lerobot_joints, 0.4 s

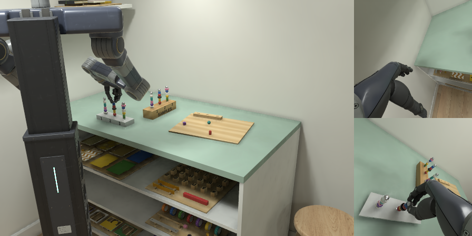R joints 27 43 -68 85 3 -108 96, 523 -200 122, 1 1 -100, 47 -88 0, 5, tips 15 37 125, 25 59 126, 7 56 125, -10 43 56, -22 42 51. L joints -44 40 52 112 -24 -98 -24, 496 183 245, 0 0 -100, -100 0 0, 96, tips 15 12 123, 21 -106 124, 4 -106 125, -13 -107 122, -28 -104 102. Torso joints 662. Base. Camera -1255 -245 683, 92 -15 -36, -17 -98 -2
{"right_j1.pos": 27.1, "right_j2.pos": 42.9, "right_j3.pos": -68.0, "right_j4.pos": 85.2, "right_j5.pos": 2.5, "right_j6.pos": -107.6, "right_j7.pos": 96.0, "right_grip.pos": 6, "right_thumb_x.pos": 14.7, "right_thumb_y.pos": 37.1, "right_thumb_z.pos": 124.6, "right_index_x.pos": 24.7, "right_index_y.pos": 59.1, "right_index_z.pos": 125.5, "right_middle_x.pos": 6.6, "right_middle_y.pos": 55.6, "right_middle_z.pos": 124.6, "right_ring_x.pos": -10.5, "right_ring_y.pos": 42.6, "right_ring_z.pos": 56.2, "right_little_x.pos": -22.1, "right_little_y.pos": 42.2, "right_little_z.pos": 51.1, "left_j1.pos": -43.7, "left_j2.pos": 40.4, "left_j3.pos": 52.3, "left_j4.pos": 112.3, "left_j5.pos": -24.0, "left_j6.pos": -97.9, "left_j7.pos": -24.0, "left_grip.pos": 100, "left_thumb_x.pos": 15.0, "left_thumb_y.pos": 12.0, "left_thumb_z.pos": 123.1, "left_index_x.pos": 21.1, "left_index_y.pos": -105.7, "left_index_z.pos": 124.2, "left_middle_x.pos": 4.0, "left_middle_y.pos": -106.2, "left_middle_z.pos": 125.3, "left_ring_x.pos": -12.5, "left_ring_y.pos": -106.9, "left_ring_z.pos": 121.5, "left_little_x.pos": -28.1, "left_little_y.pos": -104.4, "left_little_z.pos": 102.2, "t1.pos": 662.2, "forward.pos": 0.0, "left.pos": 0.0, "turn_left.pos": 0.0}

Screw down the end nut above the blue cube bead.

{"right_j1.pos": 23.4, "right_j2.pos": 43.4, "right_j3.pos": -65.3, "right_j4.pos": 82.0, "right_j5.pos": 2.2, "right_j6.pos": -111.2, "right_j7.pos": 101.0, "right_grip.pos": 0, "right_thumb_x.pos": 17.4, "right_thumb_y.pos": 50.1, "right_thumb_z.pos": 120.5, "right_index_x.pos": 22.6, "right_index_y.pos": 51.0, "right_index_z.pos": 122.7, "right_middle_x.pos": 6.3, "right_middle_y.pos": 51.7, "right_middle_z.pos": 122.9, "right_ring_x.pos": -10.6, "right_ring_y.pos": 42.8, "right_ring_z.pos": 56.0, "right_little_x.pos": -21.7, "right_little_y.pos": 42.3, "right_little_z.pos": 51.1, "left_j1.pos": -43.7, "left_j2.pos": 40.4, "left_j3.pos": 52.4, "left_j4.pos": 112.4, "left_j5.pos": -23.9, "left_j6.pos": -98.0, "left_j7.pos": -24.0, "left_grip.pos": 100, "left_thumb_x.pos": 15.0, "left_thumb_y.pos": 12.0, "left_thumb_z.pos": 123.1, "left_index_x.pos": 21.1, "left_index_y.pos": -105.7, "left_index_z.pos": 124.2, "left_middle_x.pos": 4.0, "left_middle_y.pos": -106.2, "left_middle_z.pos": 125.3, "left_ring_x.pos": -12.5, "left_ring_y.pos": -106.9, "left_ring_z.pos": 121.5, "left_little_x.pos": -28.1, "left_little_y.pos": -104.4, "left_little_z.pos": 102.2, "t1.pos": 662.1, "forward.pos": 0.1, "left.pos": 0.1, "turn_left.pos": 0.0}
